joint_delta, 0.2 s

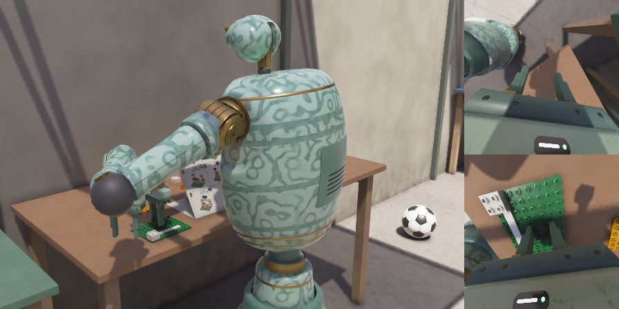R joints 64 -5 -81 68 88 -106 27, 442 76 30, -1 0 -100, 98 -21 -1, 30. L joints 28 71 -39 132 101 -109 22, 330 323 112, 0 0 -100, 91 42 0, 51. Torso joints 317. Base. Camera -603 1175 692, 54 -80 -28, -83 -56 -1

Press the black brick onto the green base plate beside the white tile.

R494497499488489512489490 L500499500499500500499500 B500500500
